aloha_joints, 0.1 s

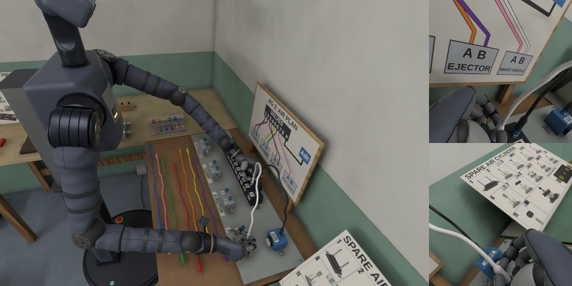R joints -10 17 10 89 29 -2 67, 551 -384 80, 85 45 -27, 48 -87 6, 0, tips 18 35 106, 19 55 108, 7 45 63, -10 43 56, -22 42 51. L joints 65 0 -110 41 45 12 105, 643 -157 91, -9 -85 -52, -99 14 -5, 0, tips 18 -36 105, 18 -57 108, 6 -46 62, -10 -43 55, -22 -42 50. Torso joints 787. Base. Camera 304 -762 843, 19 75 -63, 98 -21 4
[1.128, 0.004, -1.926, 0.724, 0.790, 0.213, 1.838, 0.00, 0.018, -0.036, 0.105, 0.018, -0.057, 0.108, 0.006, -0.046, 0.062, -0.010, -0.043, 0.055, -0.022, -0.042, 0.050, -0.179, 0.299, 0.172, 1.551, 0.507, -0.032, 1.175, 0.00, 0.018, 0.035, 0.106, 0.019, 0.055, 0.108, 0.007, 0.045, 0.063, -0.010, 0.043, 0.056, -0.022, 0.042, 0.051, 0.787, 0.000, 0.000, 0.000]

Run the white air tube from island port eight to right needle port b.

[1.116, -0.028, -1.965, 0.660, 0.785, 0.247, 1.872, 0.00, 0.019, -0.045, 0.101, 0.020, -0.047, 0.102, 0.006, -0.046, 0.062, -0.010, -0.043, 0.056, -0.022, -0.042, 0.051, -0.173, 0.307, 0.157, 1.519, 0.512, -0.011, 1.177, 0.01, 0.020, 0.054, 0.094, 0.024, 0.036, 0.094, 0.007, 0.045, 0.063, -0.010, 0.043, 0.056, -0.022, 0.042, 0.051, 0.787, 0.000, 0.000, 0.000]
